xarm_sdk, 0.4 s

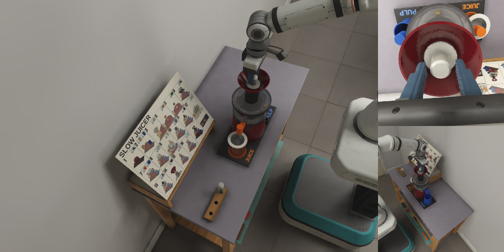R 533 87 386, 1 1 -100, 4 100 1, 40. Camera 349 774 1177, 33 -43 -84, -89 -45 -12
arm.set_servo_cartesian([533.4, 87.2, 386.4, 179.6, 0.3, 177.9])
arm.set_gripper_position(306)

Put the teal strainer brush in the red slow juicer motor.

arm.set_servo_cartesian([532.2, 105.2, 433.2, 179.7, 2.0, 182.9])
